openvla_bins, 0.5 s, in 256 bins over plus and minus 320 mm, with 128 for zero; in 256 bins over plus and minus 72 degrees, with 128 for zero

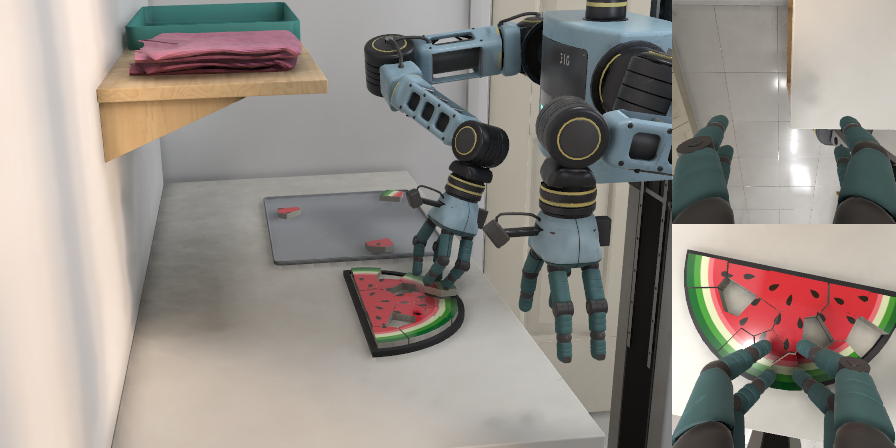R 156 81 1469, -31 93 21, -32 -31 90, 25, tips 19 -20 131, 19 21 131, -19 17 132, -19 -17 132. L 252 112 1034, 2 95 32, -12 -32 94, 112, tips 19 66 131, 19 -66 131, -19 -66 131, -19 66 131. Base. Camera 602, -2 -95 -32

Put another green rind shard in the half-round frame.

128 129 129 128 127 128 56 128 128 128 128 128 128 128 128 128 128 128 128 128 128 128 128 128 128 255 128 128 128 128 128 128 128 128 128 128 128 128 128 128 128
